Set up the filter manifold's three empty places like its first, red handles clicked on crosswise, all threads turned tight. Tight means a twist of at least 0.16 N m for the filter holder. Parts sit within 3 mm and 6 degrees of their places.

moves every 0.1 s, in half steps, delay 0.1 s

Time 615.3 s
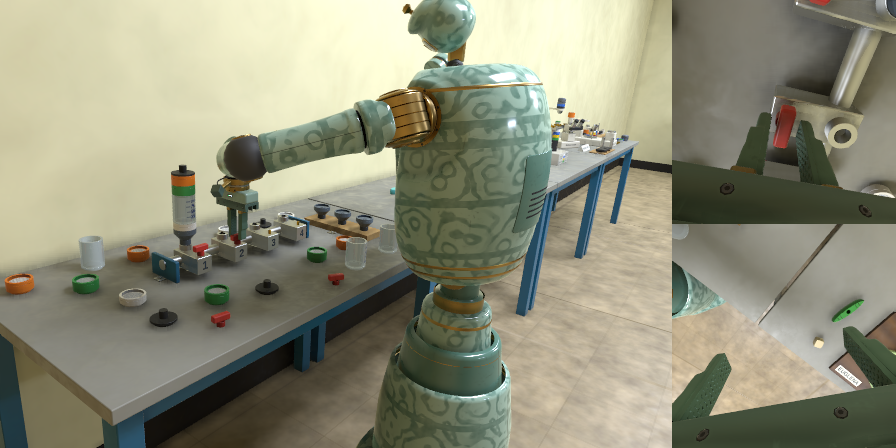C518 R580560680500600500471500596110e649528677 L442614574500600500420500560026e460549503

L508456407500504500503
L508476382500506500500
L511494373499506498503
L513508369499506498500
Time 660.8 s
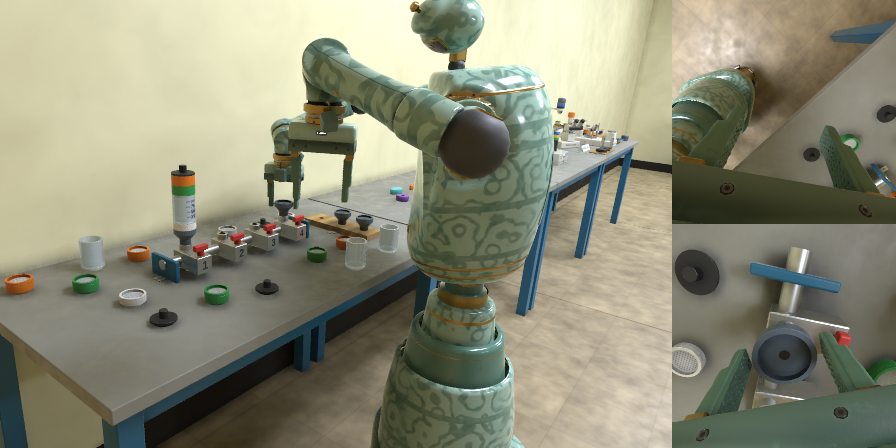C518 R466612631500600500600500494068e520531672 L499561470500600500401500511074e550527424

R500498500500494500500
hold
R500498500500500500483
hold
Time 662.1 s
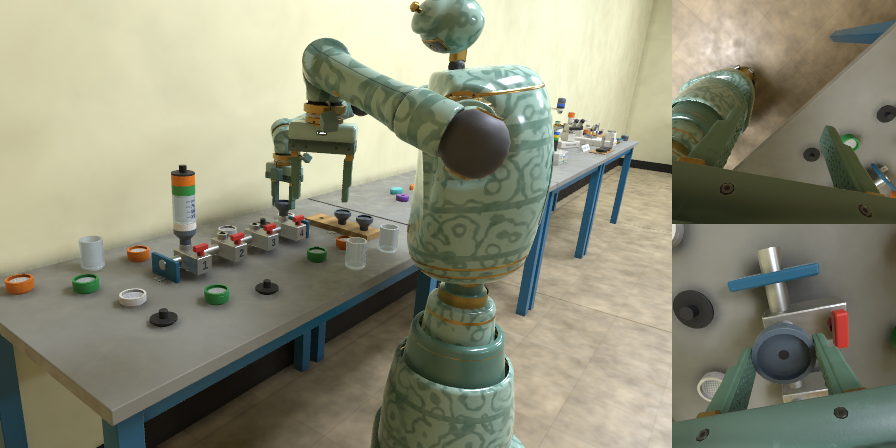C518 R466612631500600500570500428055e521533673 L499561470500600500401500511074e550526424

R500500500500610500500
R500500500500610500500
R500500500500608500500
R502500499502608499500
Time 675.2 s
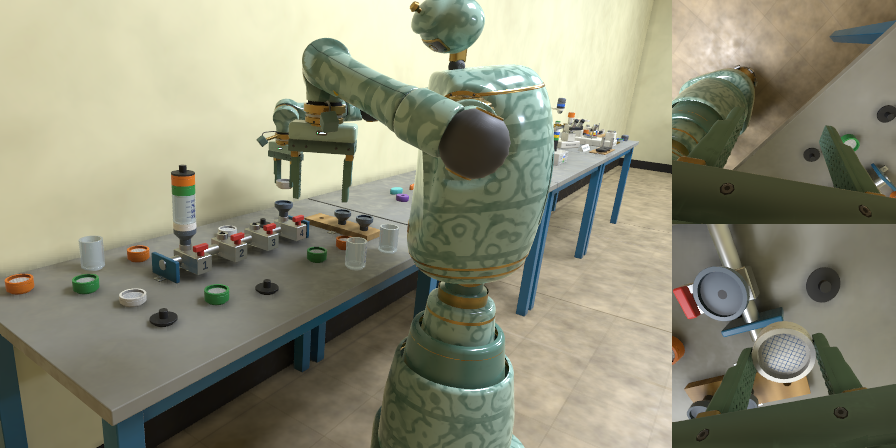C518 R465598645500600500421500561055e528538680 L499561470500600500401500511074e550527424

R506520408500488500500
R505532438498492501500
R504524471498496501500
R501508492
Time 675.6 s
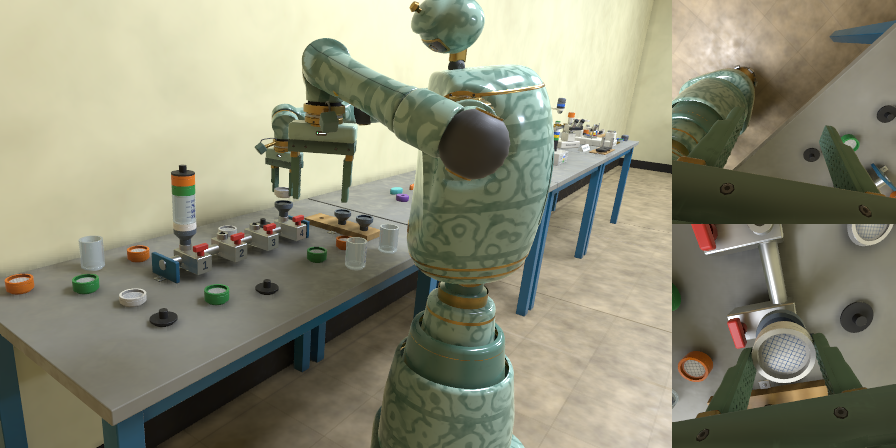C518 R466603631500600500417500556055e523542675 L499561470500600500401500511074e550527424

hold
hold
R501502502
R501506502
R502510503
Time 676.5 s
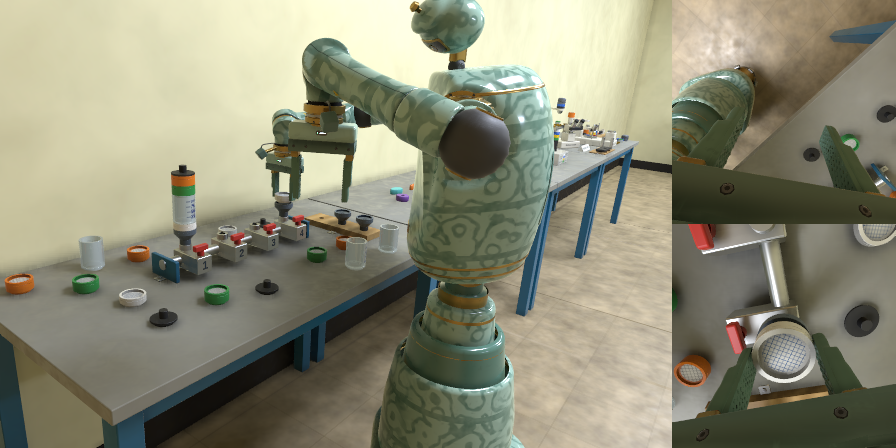C518 R466605631500600500417500556055e524543675 L499561470500600500401500511074e550527424

R500510500
R500508500
R500508500
R502510499
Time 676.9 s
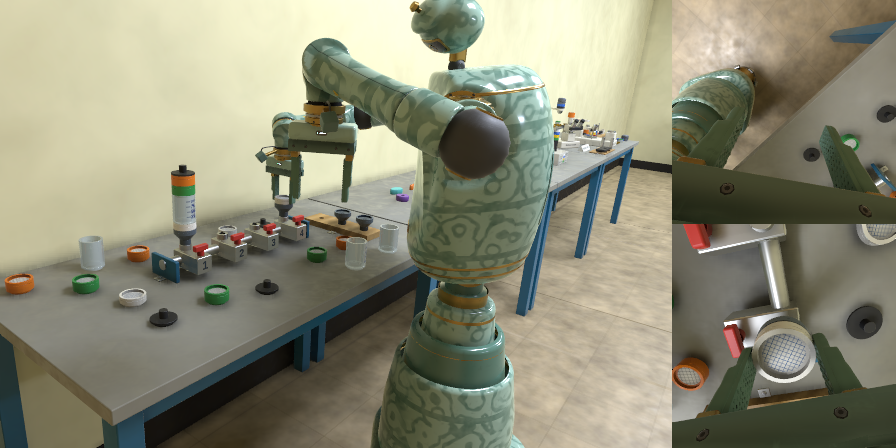C518 R466607631500600500417500556055e524544674 L499561470500600500401500511074e550527424

R500498500
hold
hold
R503500500
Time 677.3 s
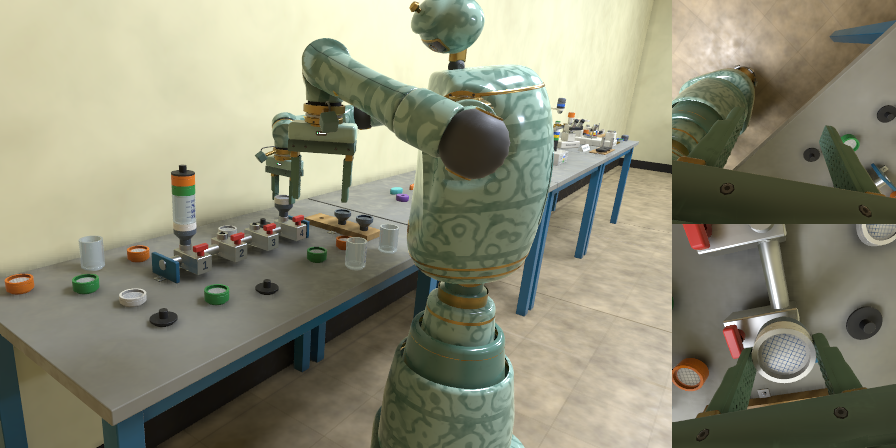C518 R466607631500600500417500556055e524544674 L499561470500600500401500511074e550527424

hold
hold
R500498500499500498515
hold
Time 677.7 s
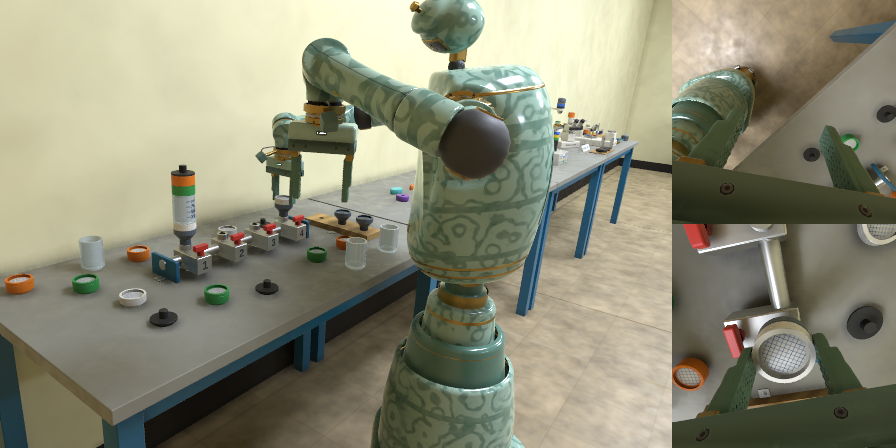C518 R466607631500600500417500556066e524544675 L499561470500600500401500511074e550527424

R500500500500500500500
R502500499
hold
hold
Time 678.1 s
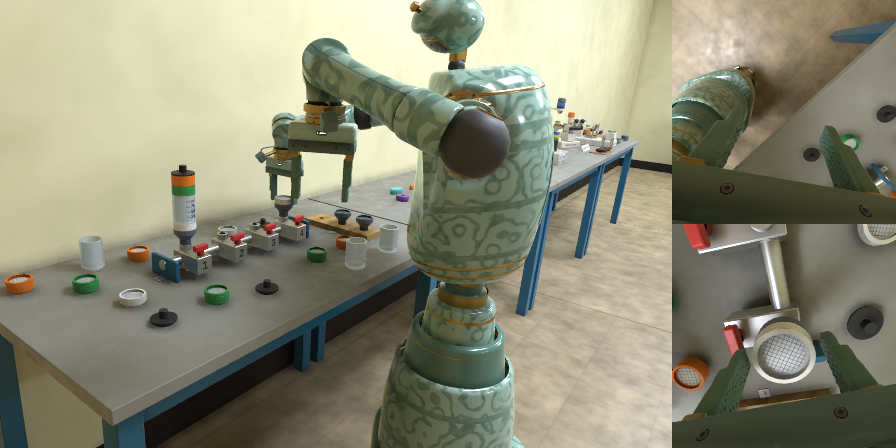C518 R466607631500600500417500556070e524544674 L499561470500600500401500511074e550527424

R501494502500498500500
R506464505500486500500
R518436512500468500503
R550434533500438500500
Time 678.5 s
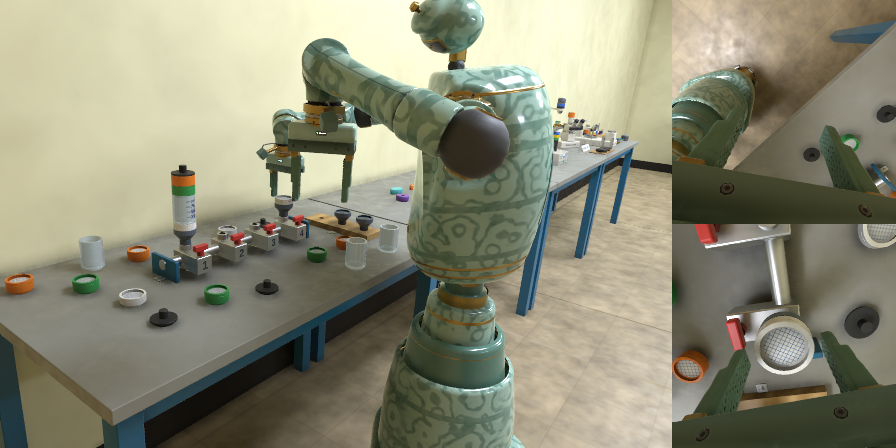C518 R468601632500600500412500547073e525540677 L499561470500600500401500511074e550527424

R581454556500410500500
R601478571500394500500
R606502575500388500500
R605530573499386498500
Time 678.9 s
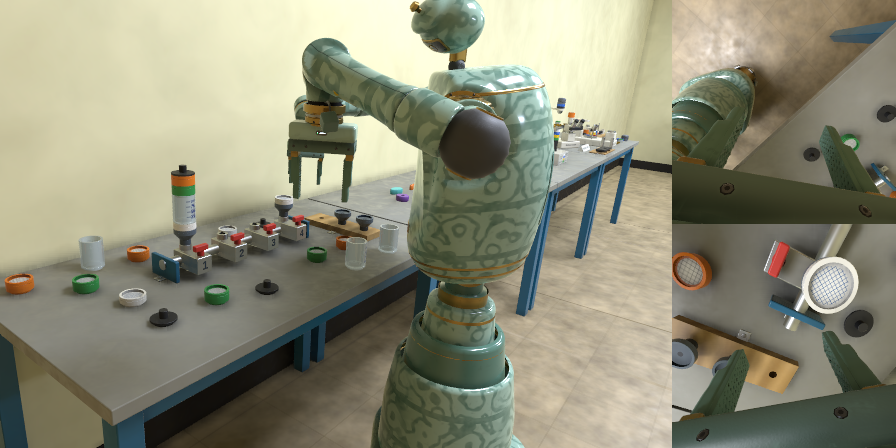C518 R489596647499600500405499468073e543533691 L499561470500600500401500511074e550527424

R602554570500386497500
R597568566502386499500
R588572560502390499500
R566568546502408499500
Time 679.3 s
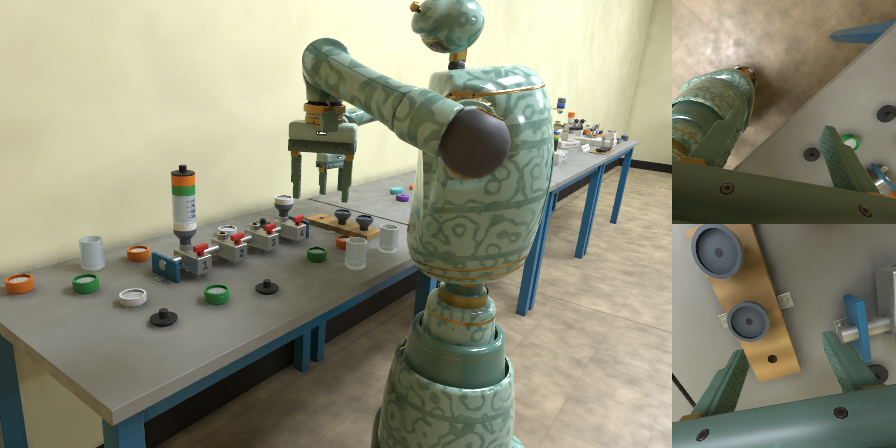C518 R508610660500600500457500410073e564534698 L499561470500600500401500511074e550527424

R542558529500430500500
R520536515499460498500
R506512505500484500500
hold
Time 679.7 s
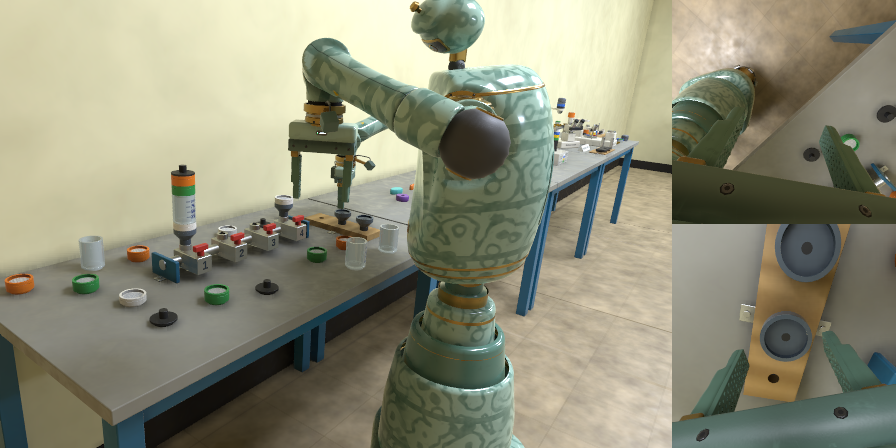C518 R512617663500600500481500402073e569535699 L499561470500600500401500511074e550527424

hold
R500518497
R499534496
R499540496
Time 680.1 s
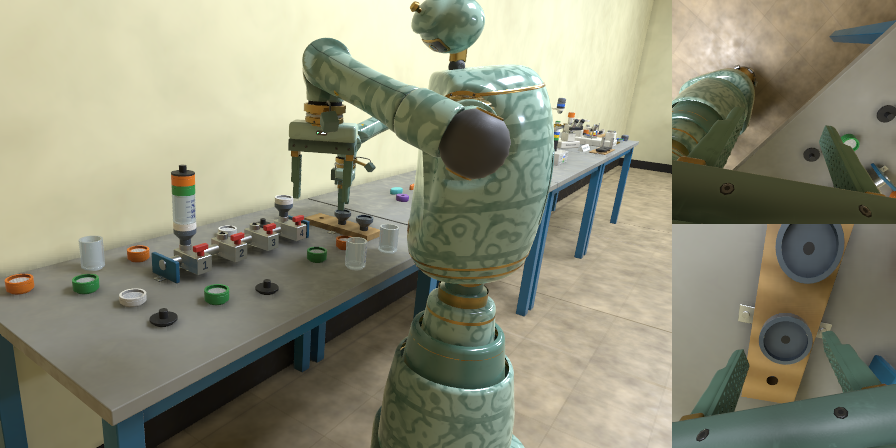C518 R512621663500600500481500402073e568536698 L499561470500600500401500511074e550527424

R500534497
R500524500500500500500
R500512500
R500504500
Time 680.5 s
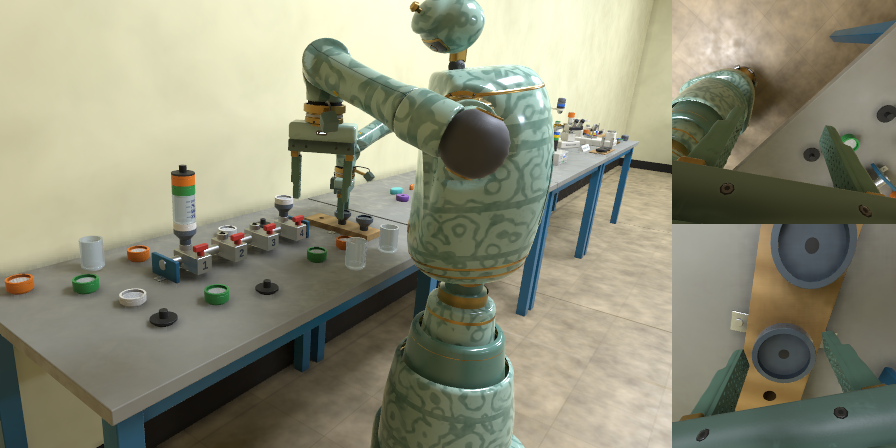C518 R512626662500600500481500402073e566538698 L499561470500600500401500511074e550527424

hold
hold
R500500500500500500478
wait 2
R503498500
hold
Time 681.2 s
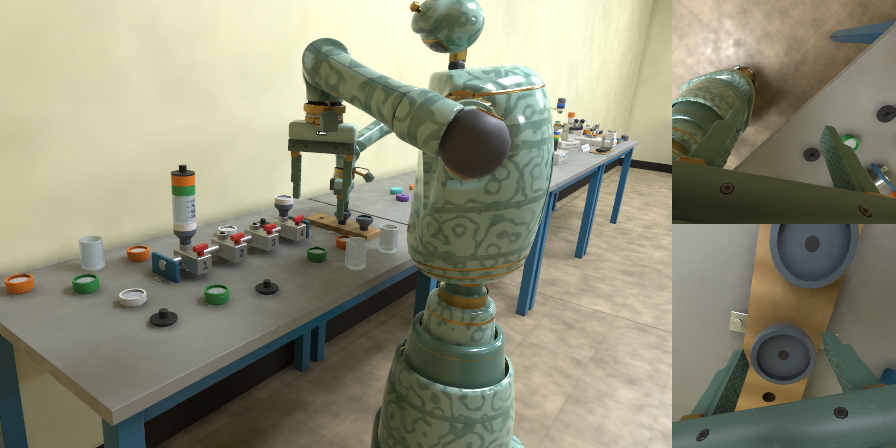C518 R512626662500600500481500402055e566538698 L499561470500600500401500511074e550527424

hold
hold
R500500500500500500494
Re494494499
hold
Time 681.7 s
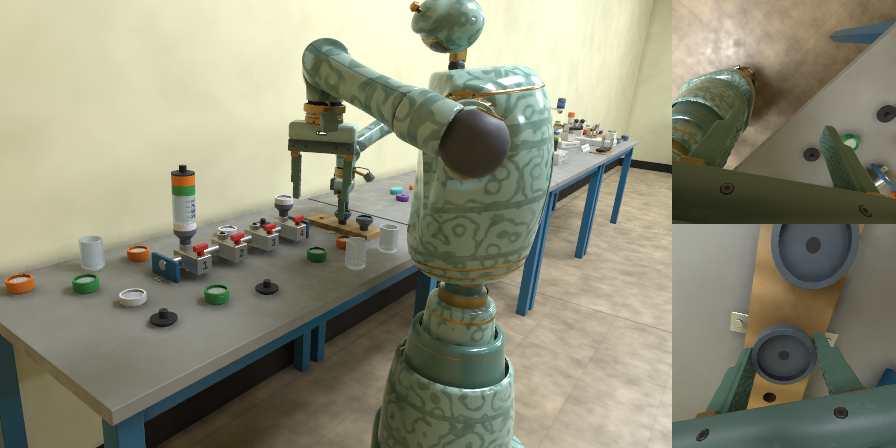C518 R512626662500600500481500402055e566538698 L499561470500600500401500511074e550527424

R500498500
hold
R499492498500498500500
R498460497500488500500
R489424491500474500500
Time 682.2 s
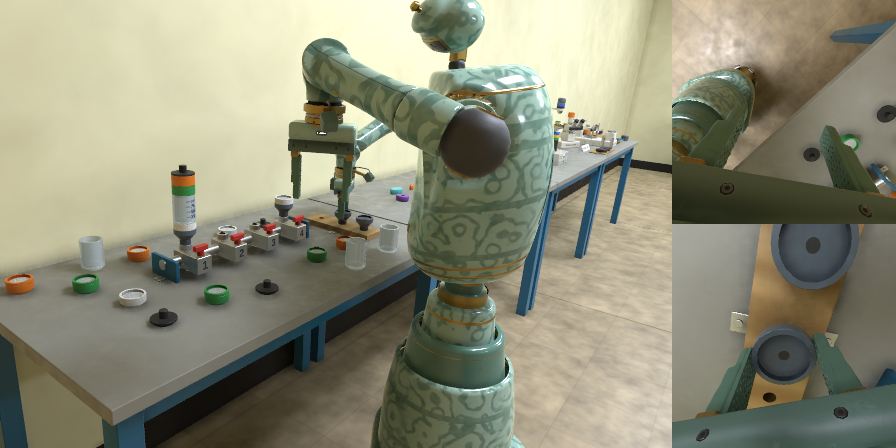C518 R512625662500600500482500402055e566537698 L499561470500600500401500511074e550527424

R468404471500442500500
R447398452500410500500
R432400440499394498500
R427404437499392498500e411464474
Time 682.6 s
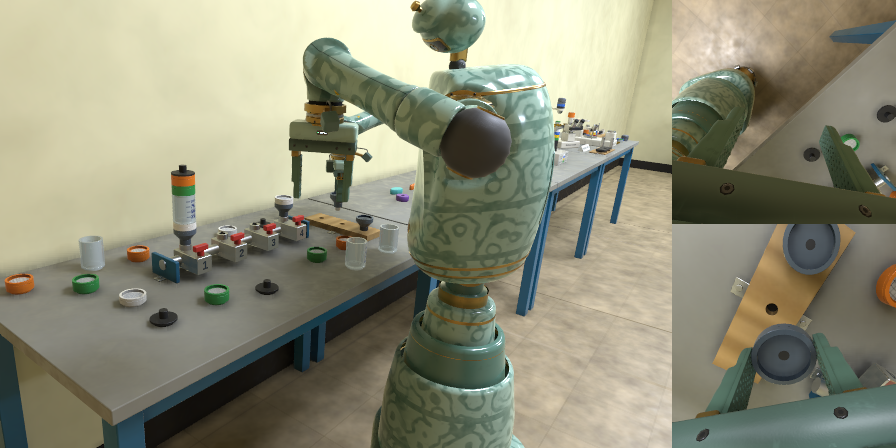C518 R504605656499600500530501405055e558532697 L499561470500600500401500511074e550526424

R423408434500390500500e409452468
R421414433498390501500
R418430428498390501500
R410452424498388501500
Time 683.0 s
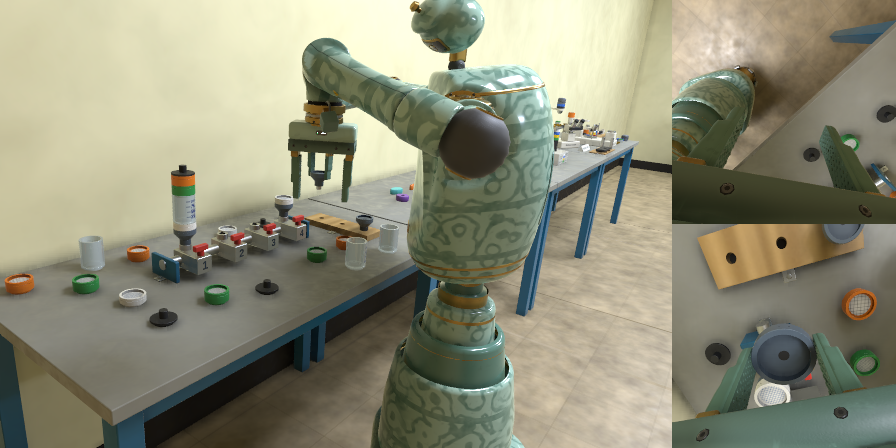C518 R488587642500600500589500454055e539522688 L499561470500600500401500511074e550527424

R403478417500388500500
R401500413500390503500
R401518413500390503500
R404532418500390503500
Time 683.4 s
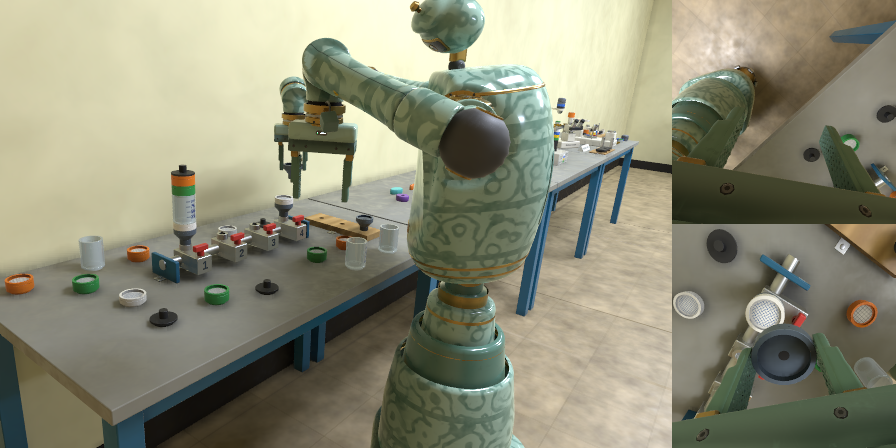C518 R467583625500600500595500532055e519519670 L499561470500600500401500511074e550527424

R412556427498390501500
R424574436498394501500
R447578456500412503500
R467566474500432503500
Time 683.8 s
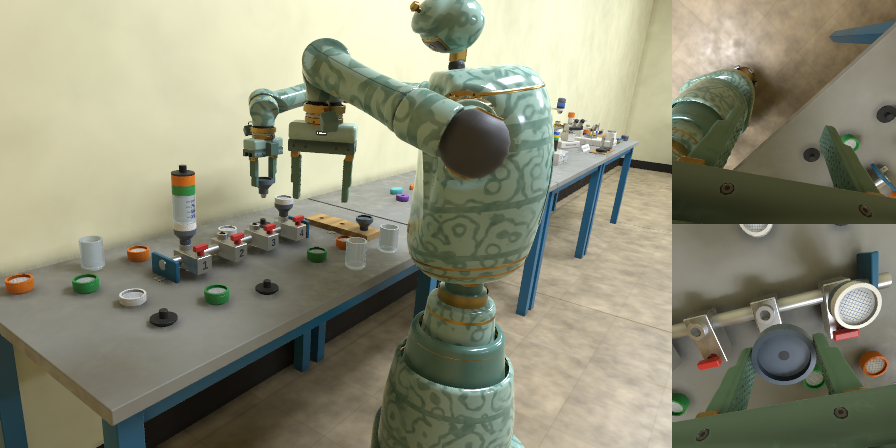C518 R450595610501600500546499589055e506526650 L499561470500600500401500511074e550527424

R486540490500462503500
hold
hold
R501500502500500500500
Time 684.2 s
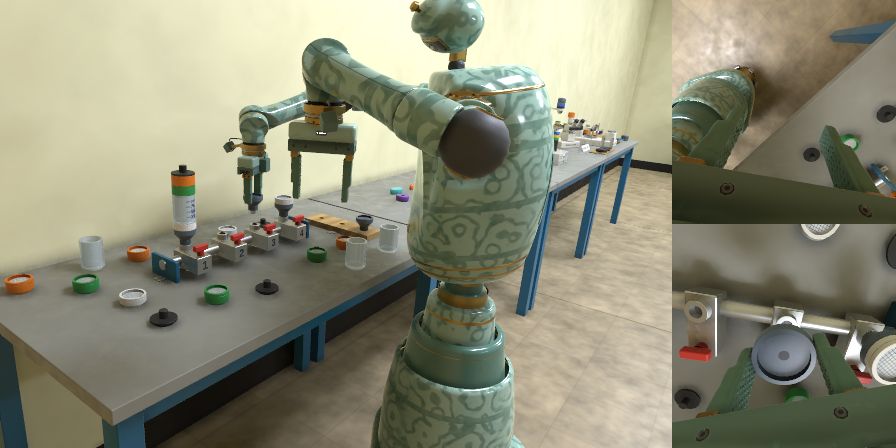C518 R447601607500600500524500597055e505529647 L499561470500600500401500511074e550527424

hold
hold
R503500500
R504504502
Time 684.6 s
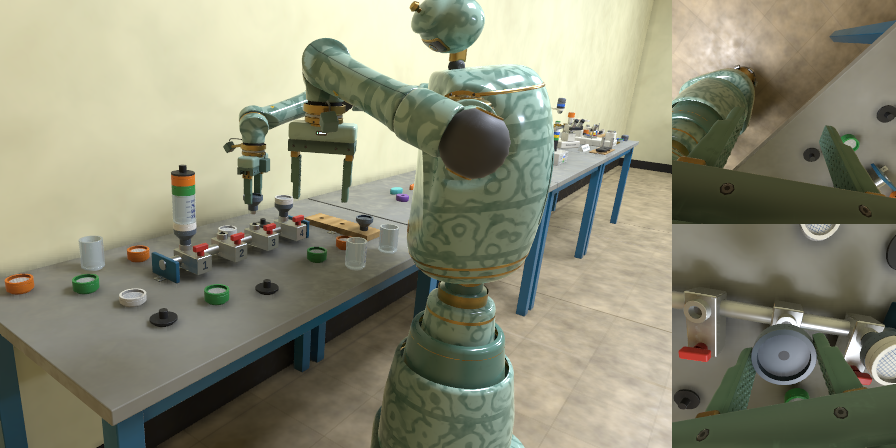C518 R447602607500600500524500597055e505529647 L499561470500600500401500511074e550527424

R506508501
R506510501
R506510501
R503510500
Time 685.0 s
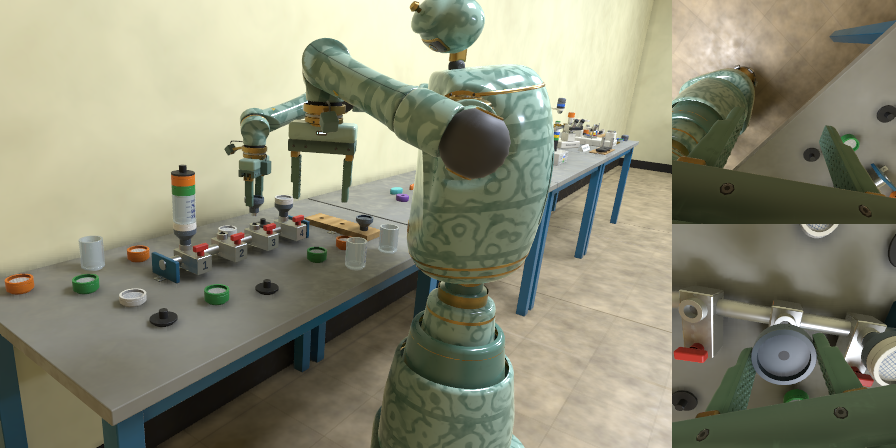C518 R448604607500600500524500597055e505530647 L499561470500600500401500511074e550527424

R503510500
R502510499
R500510500
R500510500
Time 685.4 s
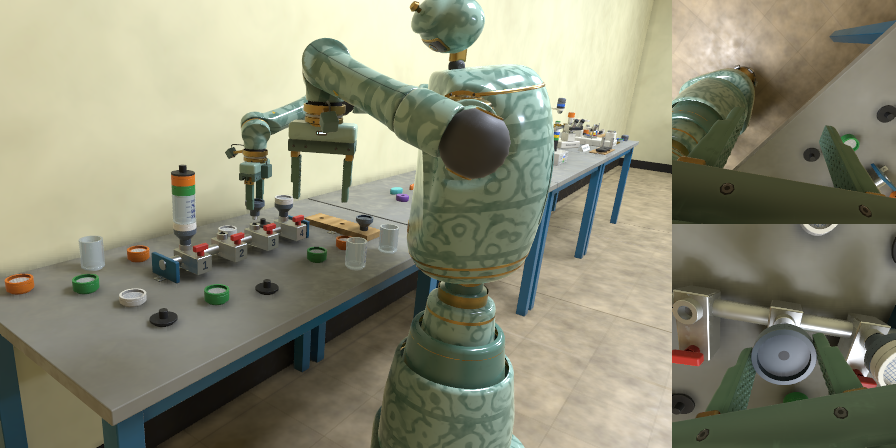C518 R448606607500600500524500597055e505531647 L499561470500600500401500511074e550527424

R501510502
R503510500
R501510502
R500510500
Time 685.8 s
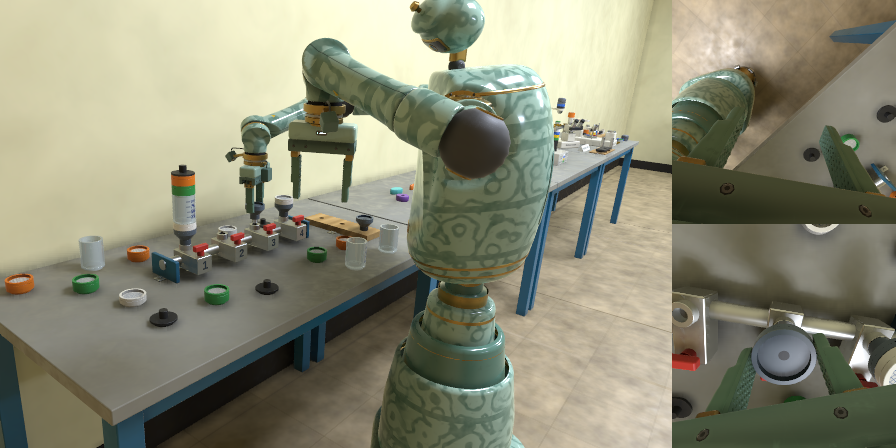C518 R448609608500600500524500597055e505533647 L499561470500600500401500511074e550527424

R500510500
R502512499
R502512499
R502510499
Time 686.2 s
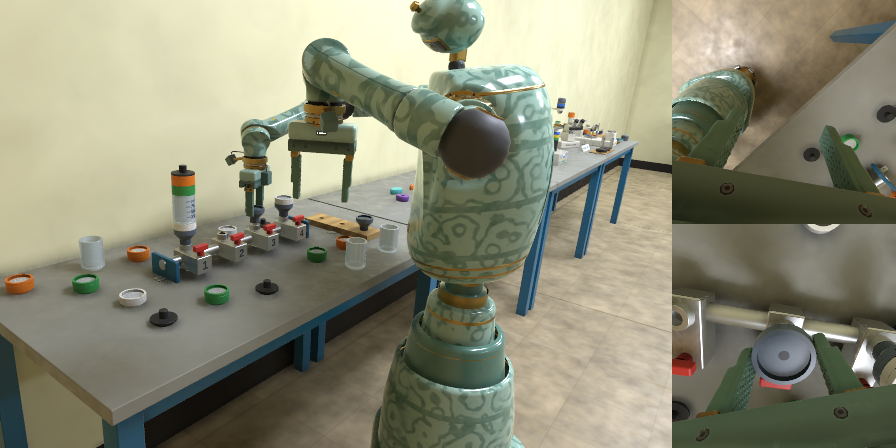C518 R448611607500600500524500597055e505534646 L499561470500600500401500511074e550527424

R500498500
hold
hold
hold
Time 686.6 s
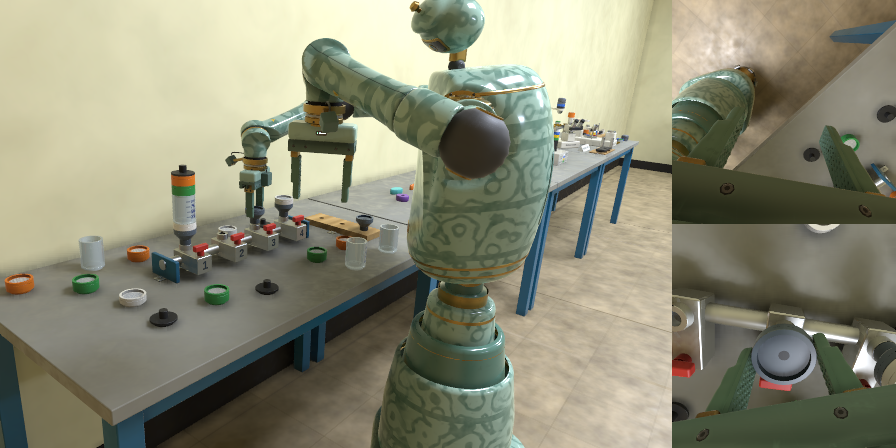C518 R448611607500600500524500597055e505534646 L499561470500600500401500511074e550527424

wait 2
R500500500500546500500
R501500502500592500500
R501500502500612500500
R501500502500612500500
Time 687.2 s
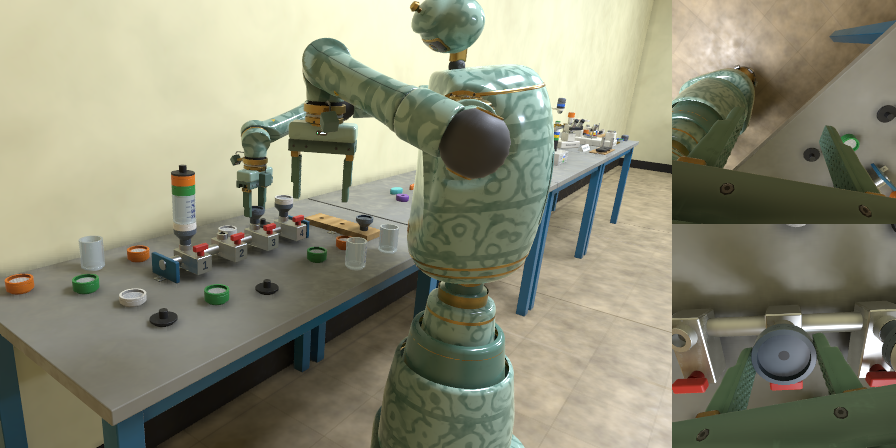C518 R448611607500600500569500572055e505535647 L499561470500600500401500511074e550527424

R501500502500614500500
R501500502500614500500
R501500502500614500500
R501500502500614500500
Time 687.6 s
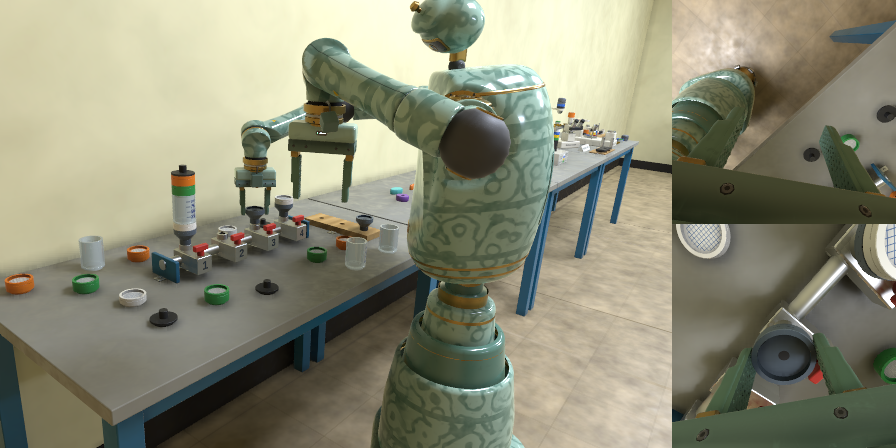C518 R448611607500600500600500509055e506537647 L499561470500600500401500511074e550527424

R501500502500614500500
R501500502500614500500
R503500500500614500500
R503500500499614498500
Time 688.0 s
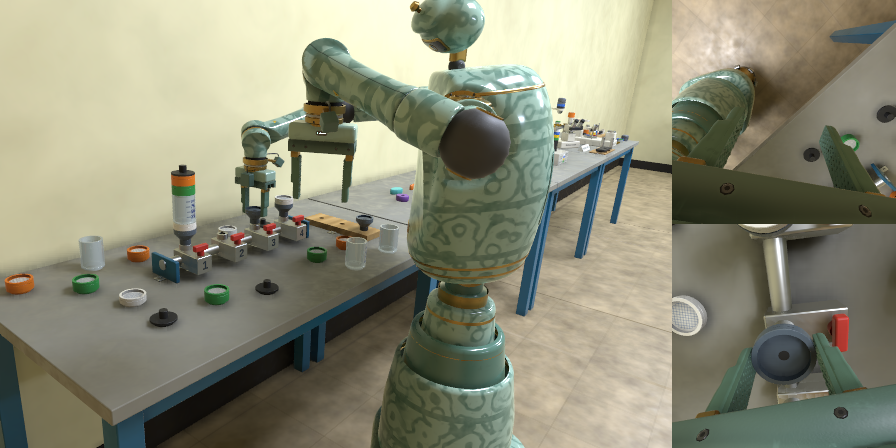C518 R448611607499600500567501426055e506539648 L499561470500600500401500511074e550527424

R503500500499614498500
R503502500499614498500e503522500
R503502500499614498500
R503502500499614498500
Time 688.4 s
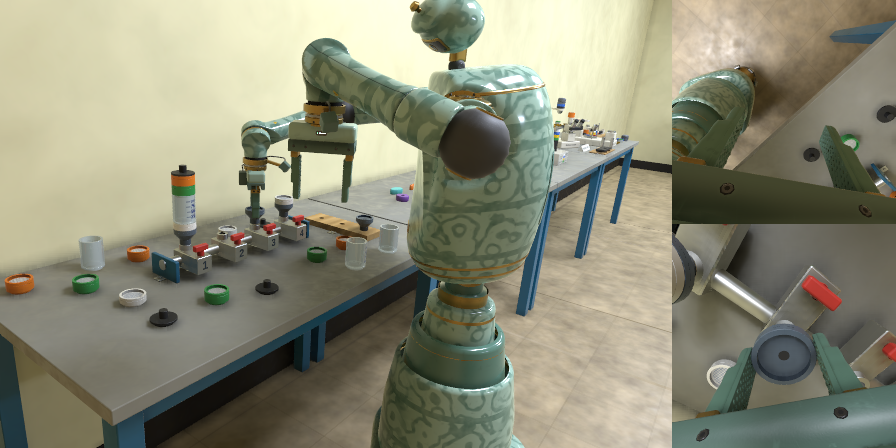C518 R448611607499600500502500400055e507542648 L499561470500600500401500511074e550527424

R503502500499614498500
R503502500499614498500
R503502500499614498500
R503502500500614500500
